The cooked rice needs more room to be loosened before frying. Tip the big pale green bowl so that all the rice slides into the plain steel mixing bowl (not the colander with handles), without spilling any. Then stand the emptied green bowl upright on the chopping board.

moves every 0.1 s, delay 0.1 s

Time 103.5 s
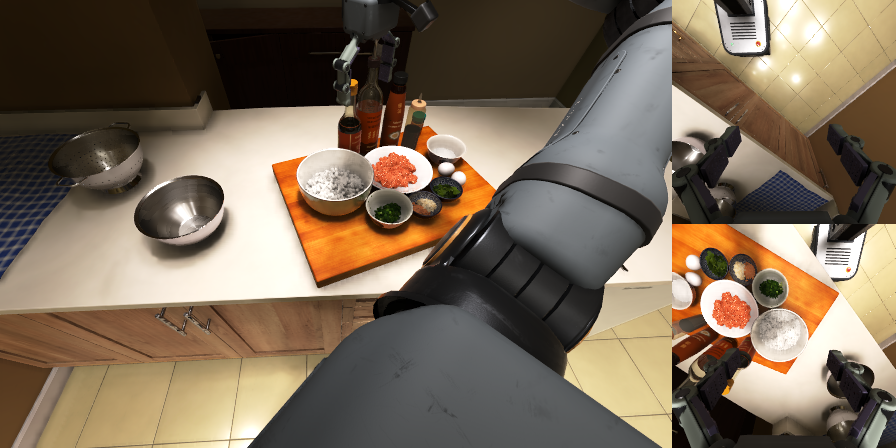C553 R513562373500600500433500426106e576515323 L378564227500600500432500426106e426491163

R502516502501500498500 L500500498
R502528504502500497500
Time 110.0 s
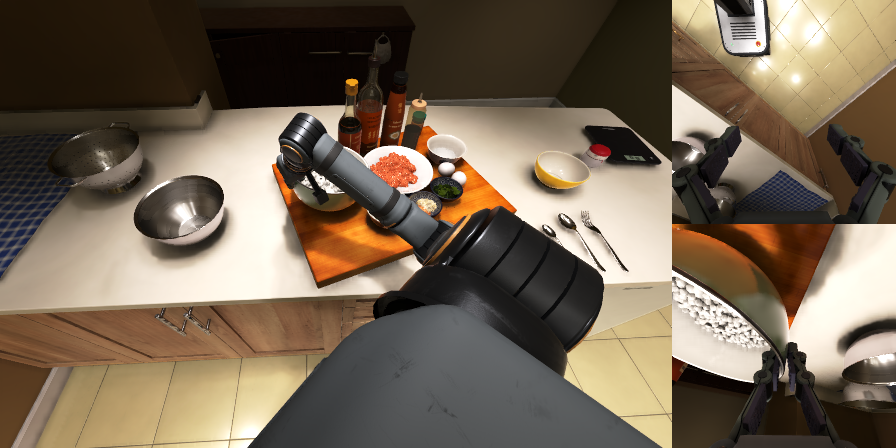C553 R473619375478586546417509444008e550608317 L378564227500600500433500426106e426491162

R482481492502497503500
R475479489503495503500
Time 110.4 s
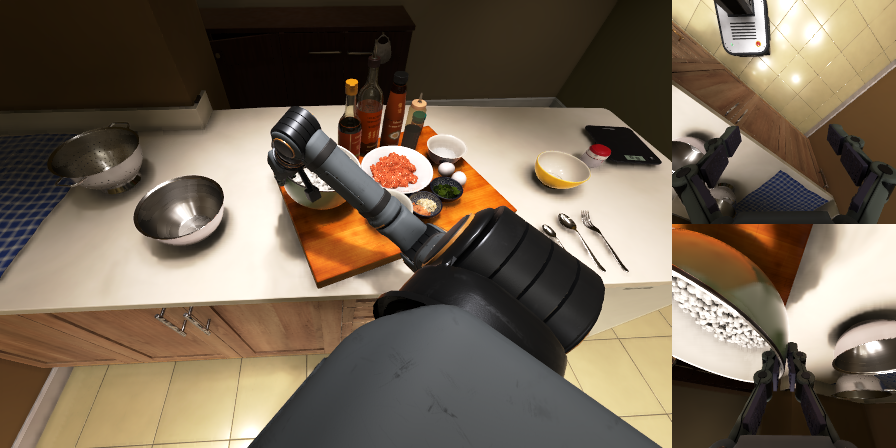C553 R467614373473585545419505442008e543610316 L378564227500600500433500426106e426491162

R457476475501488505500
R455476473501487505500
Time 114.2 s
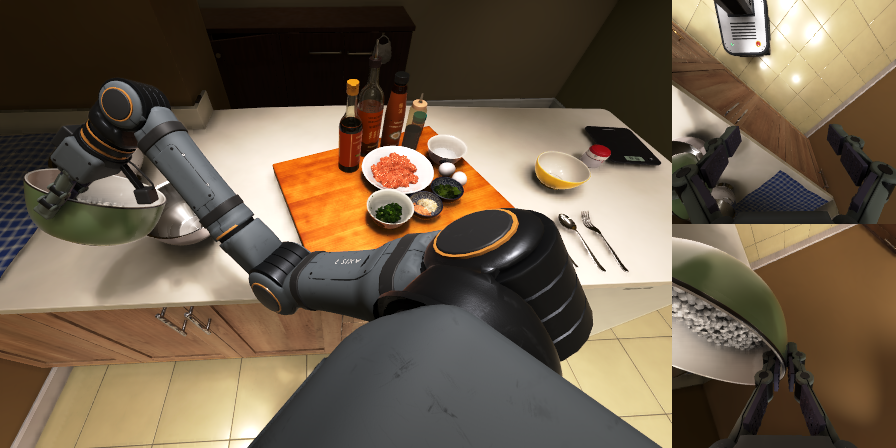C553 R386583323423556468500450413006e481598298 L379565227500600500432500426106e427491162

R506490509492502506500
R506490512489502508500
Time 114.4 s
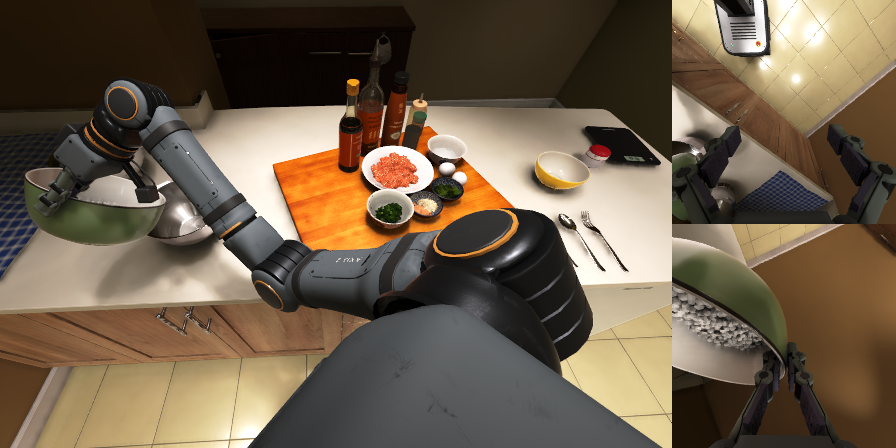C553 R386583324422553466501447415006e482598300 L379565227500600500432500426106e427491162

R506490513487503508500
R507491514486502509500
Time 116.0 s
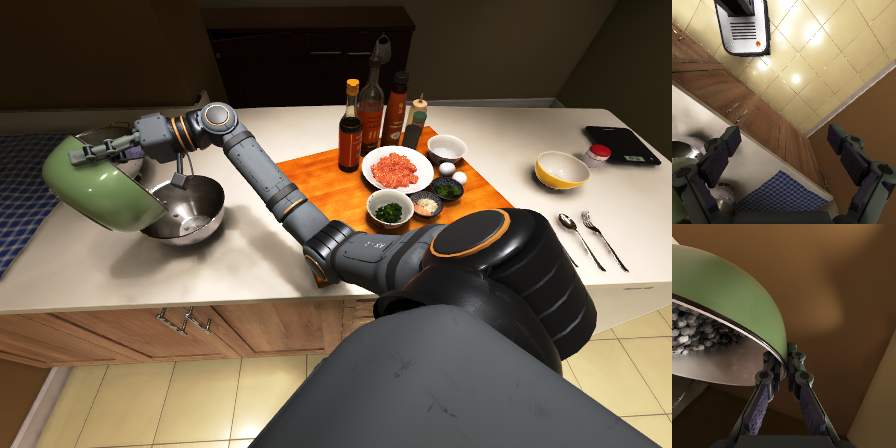C553 R394576344409500458519411459006e501604314 L379564227500600500433500426106e427491162

R510495512490501507500
R510495512490501508500
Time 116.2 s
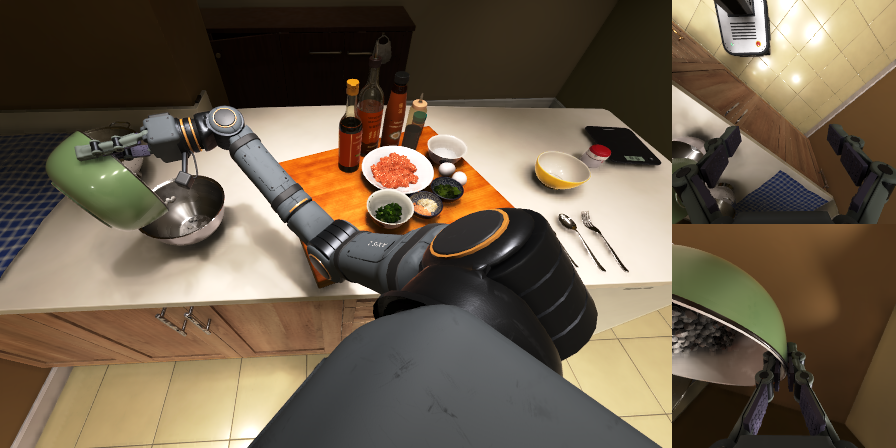C553 R395576346409494459522409464006e502604315 L379564227500600500432500426106e427491162

R511494513490502509500
R511495513490502509500
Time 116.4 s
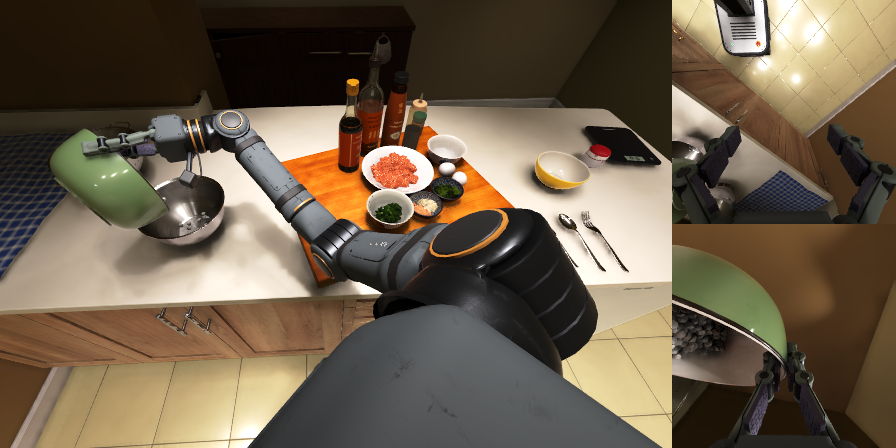C553 R396575349409489460525408470006e504604315 L379564227500600500432500426106e427491162

R512495514490502508500
R512496514490501508500
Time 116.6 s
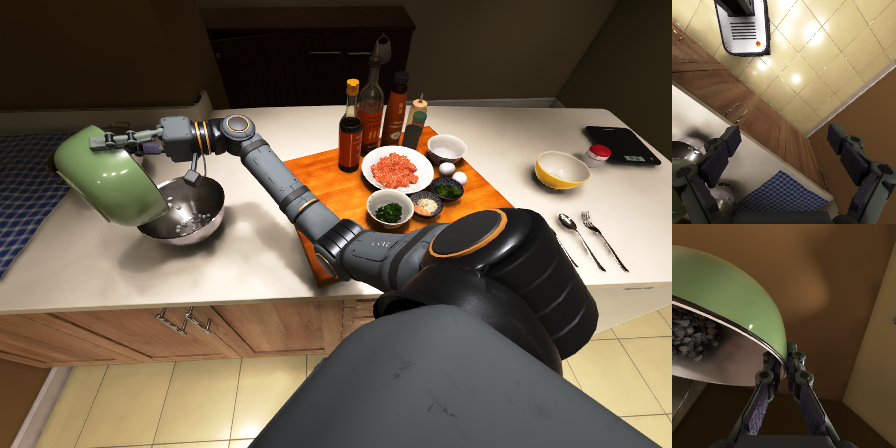C553 R398575351409482463529408475006e505605316 L379564227500600500432500426106e427491162

R513497514490502508500
R513497514490502509500
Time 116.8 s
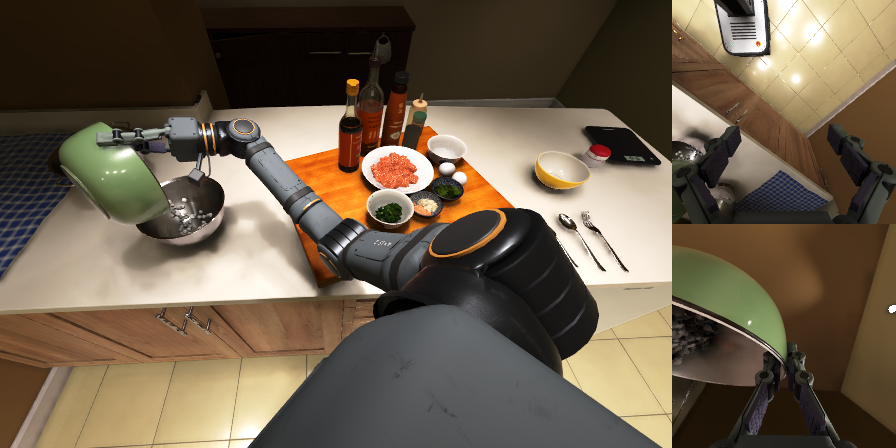C553 R400575354409477464532407480006e507605316 L379564227500600500432500426106e427491162

R513498513490502509500
R513499514490501509500
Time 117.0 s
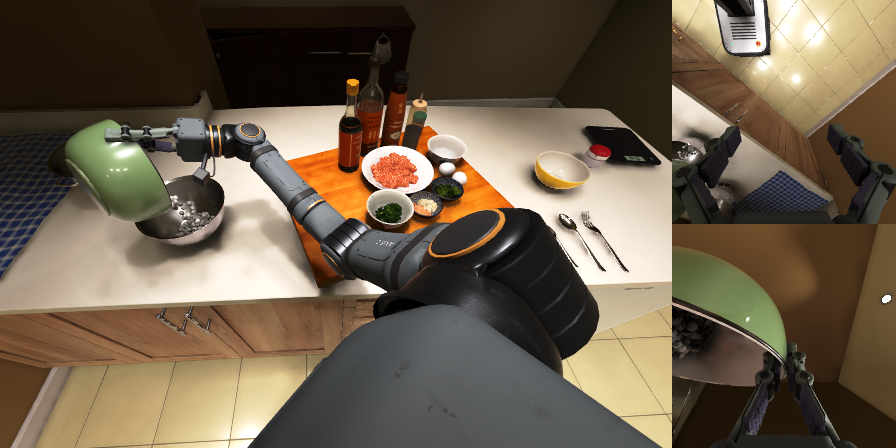C553 R402575357410471467535408485006e508606316 L379564227500600500432500426106e427491162

R512500513490501508500
R512501513490501508500
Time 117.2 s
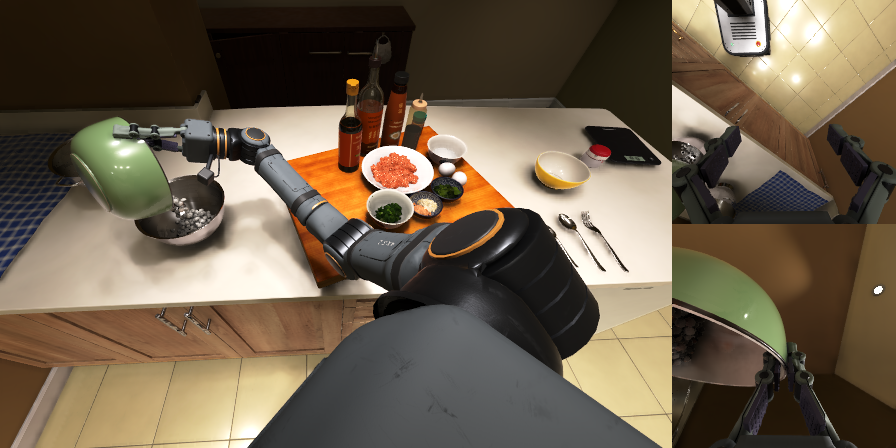C553 R404576360411465470539408490006e509606317 L379564227500600500432500426106e427491162

R513501513490501509500
R514502514490501509500
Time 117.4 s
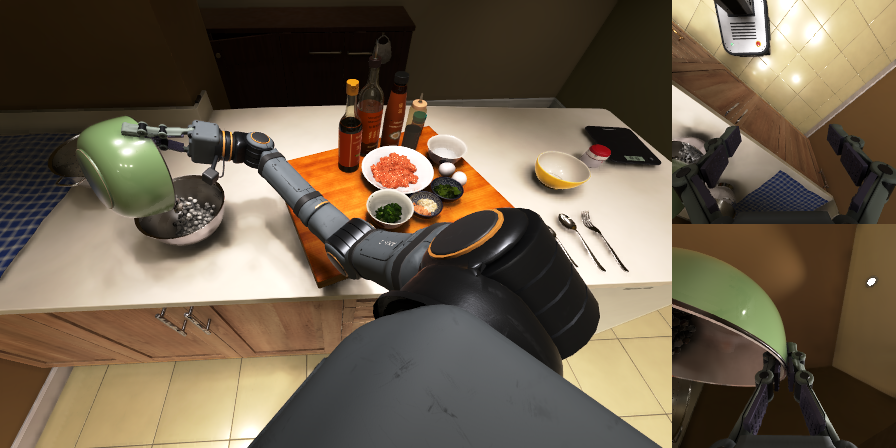C553 R406576362412461472542409495006e510606317 L379564227500600500432500426106e427491162

R515503515490501509500
R516504516489502509500
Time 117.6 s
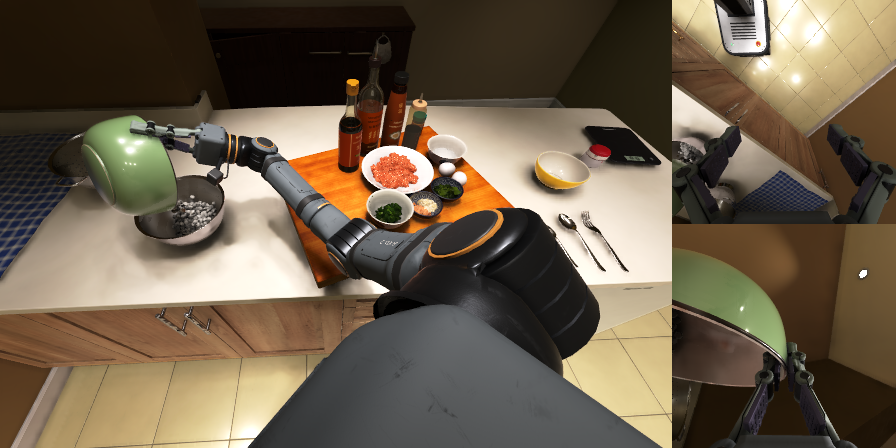C553 R408578365414455475546411500006e510606317 L379564227500600500432500426106e427491162

R517505517489502510500
R518507517488502511500
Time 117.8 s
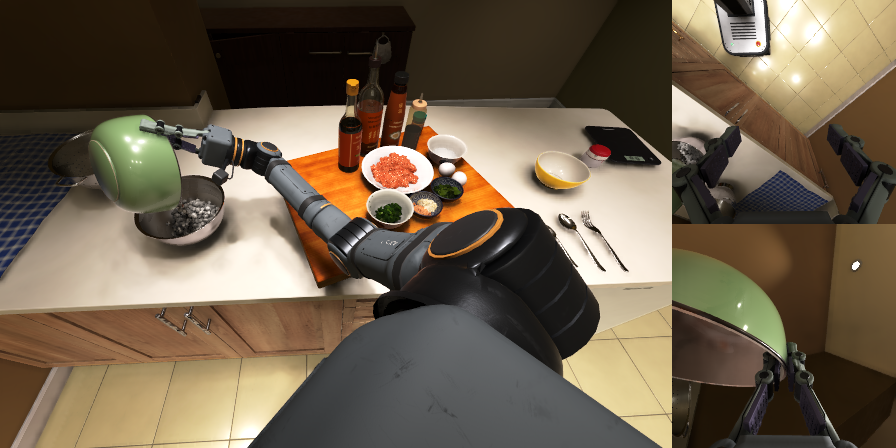C553 R410579368416450479550414504006e511606318 L379564227500600500432500426106e427491162

R519507517488501511500
R517508516488501511500
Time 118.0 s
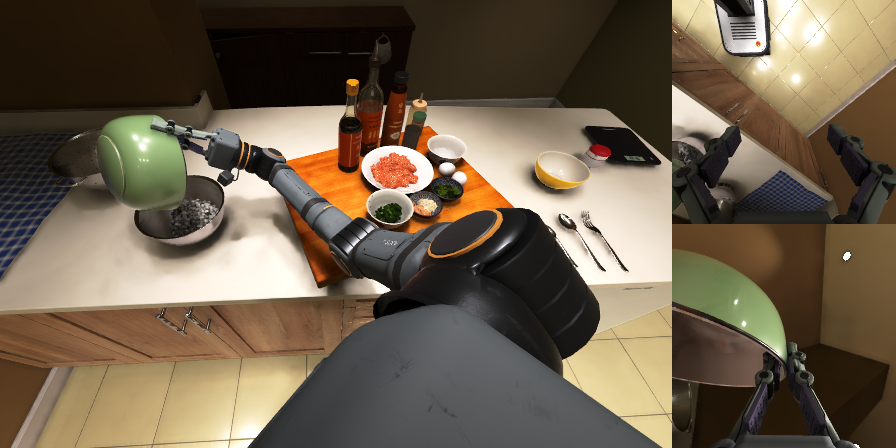C553 R413581372418445483555417509006e511606318 L379564227500600500432500426106e427491162

R515507514489501510500
R512505510492501508500
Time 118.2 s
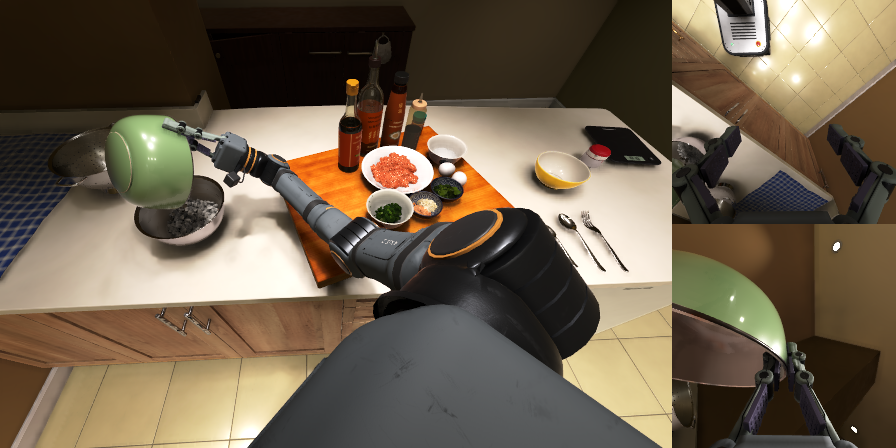C553 R416583375421439488559421514006e511606318 L379564227500600500432500426106e427491162

R508502505494501506500
R505499501
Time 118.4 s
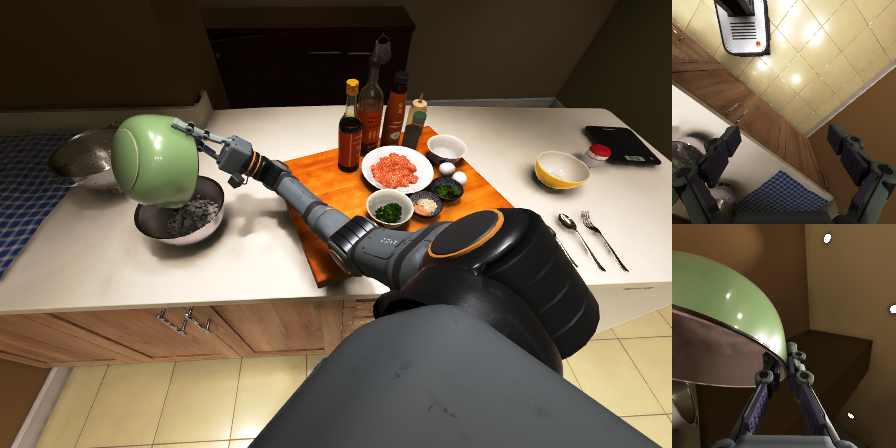C553 R418585377424435492563424518006e511606318 L379564227500600500433500426106e427491162

R503497499498500504500
hold
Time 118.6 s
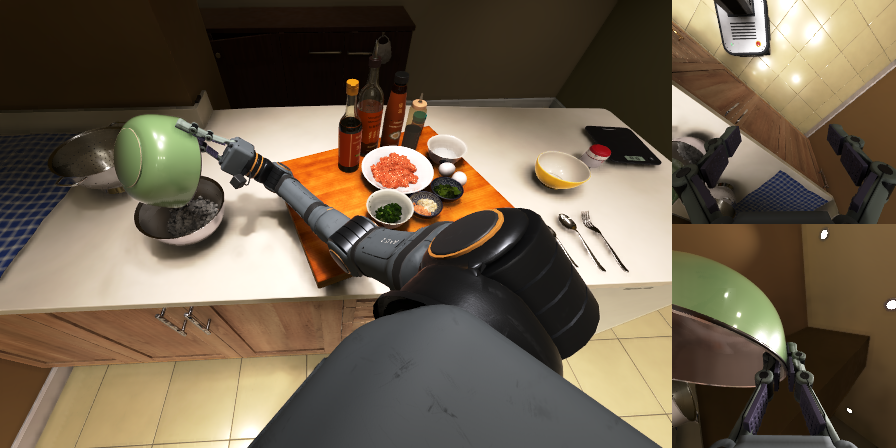C553 R419585378425434494564425519006e511606318 L379564227500600500432500426106e427491162

hold
hold
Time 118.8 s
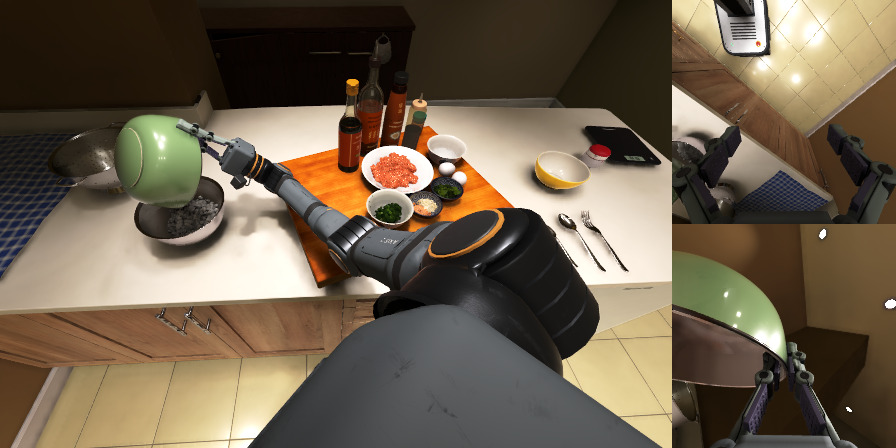C553 R419586378425434494564426519006e510605318 L379564227500600500433500426106e427491162

R501493497500500501500
R500491495503500499500
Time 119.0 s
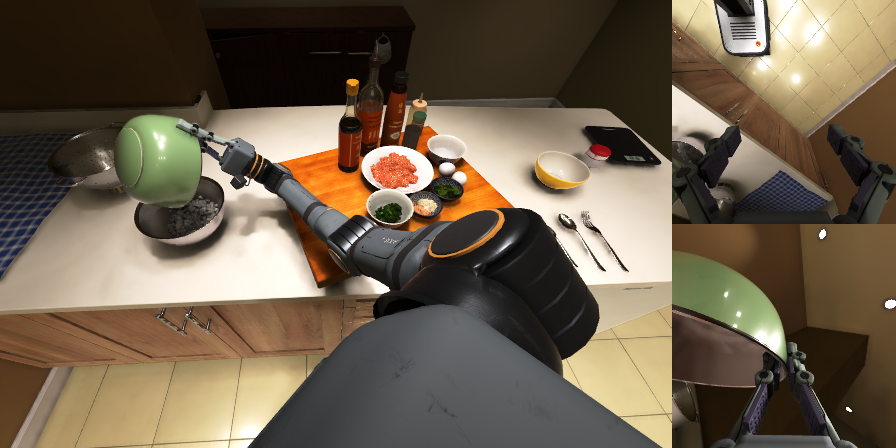C553 R419586378425434494564426519006e510605318 L379564227500600500432500426106e427491162

R500487492507502496500
R501484489510503493500
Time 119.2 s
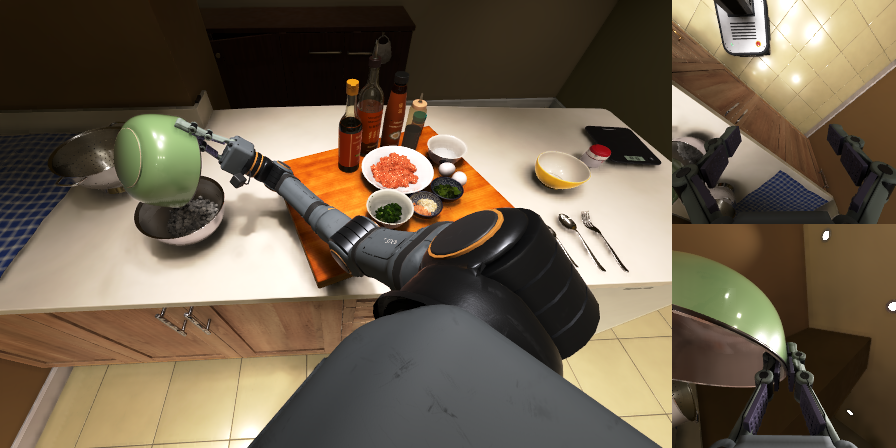C553 R419585378423436492562423517006e511606318 L379564227500600500432500426106e427491162

R502481487513504490500
R504480486514504489500
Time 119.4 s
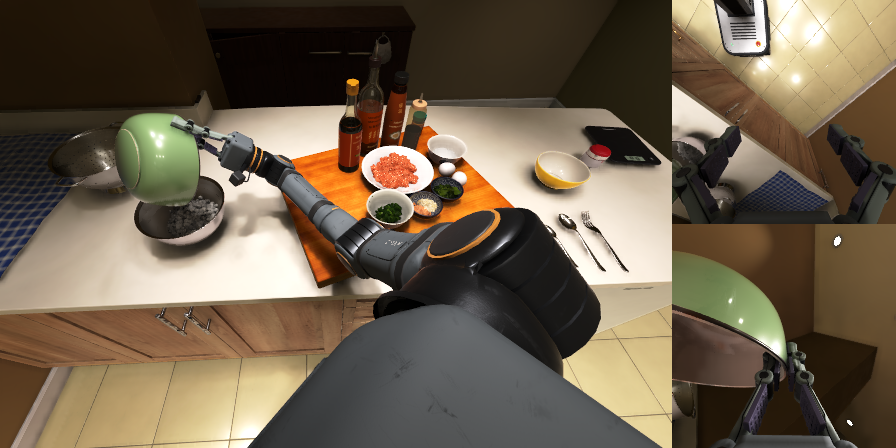C553 R419582376419442490557418510006e514607318 L379564227500600500432500426106e427491162

R506482485515505489500
R507483485515506489500
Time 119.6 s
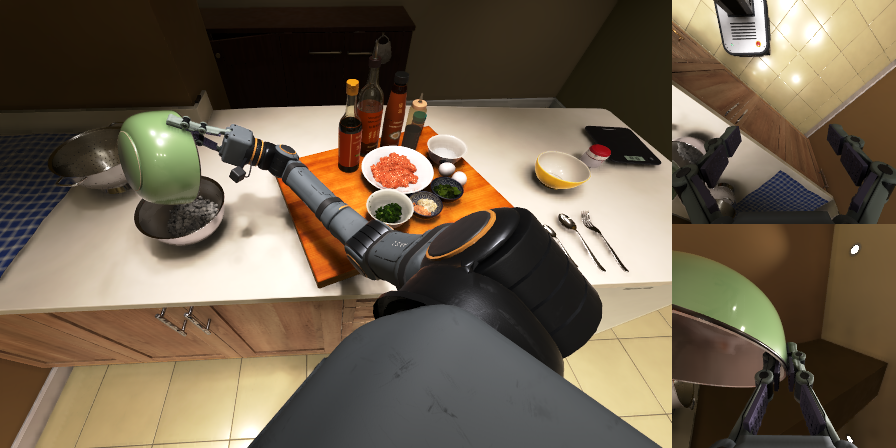C553 R419580374414451487549413501006e519609318 L379564227500600500432500426106e427491162

R509486486516506488500
R511487486516506488500
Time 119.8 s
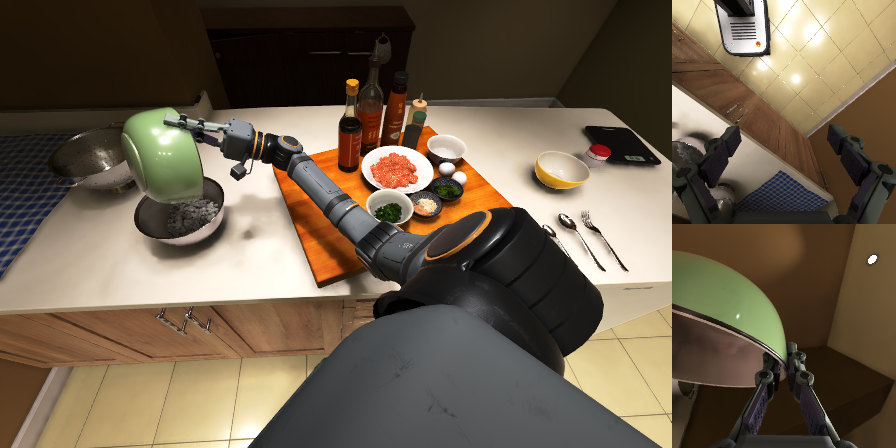C553 R420578372409461486541409491006e523610318 L379564227500600500432500426106e426491162

R513490487516506488500
R514492488515506488500
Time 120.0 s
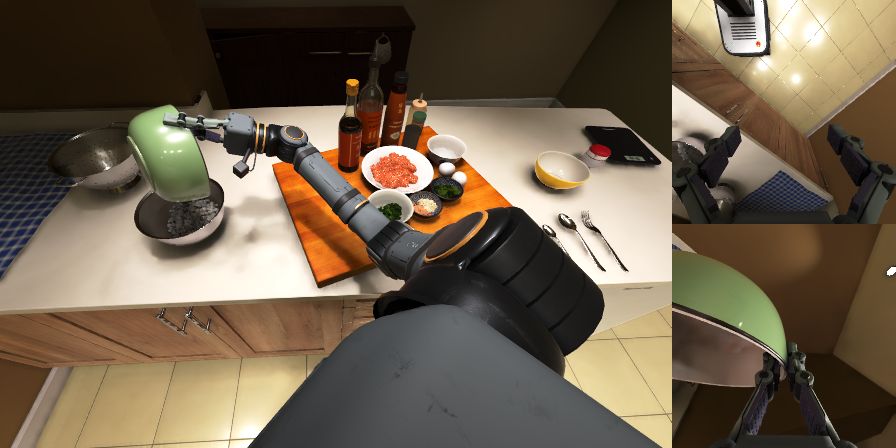C553 R422576370405471486531407480006e529610319 L379564227500600500432500426106e426491162

R515495489515506488500
R517497490515506487500
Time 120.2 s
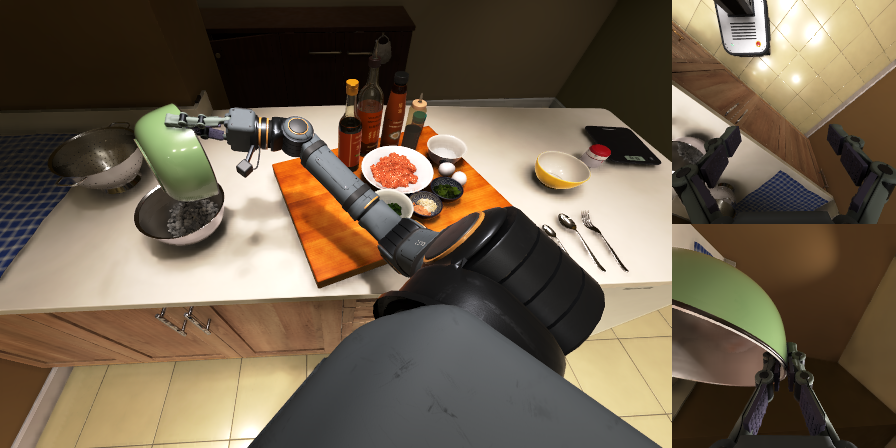C553 R424575368402482488521407470006e534609320 L378564227500600500432500426106e426491162

R518500491515506487500
R519501492514506486500
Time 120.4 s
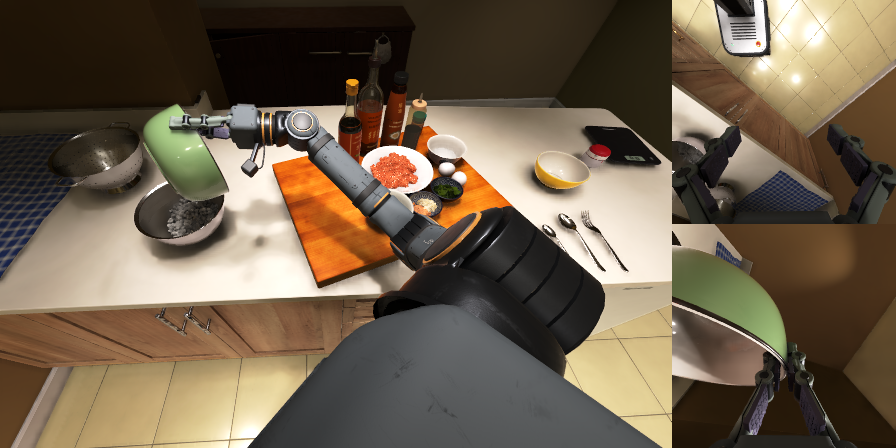C553 R427575366401492491511409461006e540608321 L378564227500600500432500426106e426491162

R520504493514506486500
R521506494514505485500
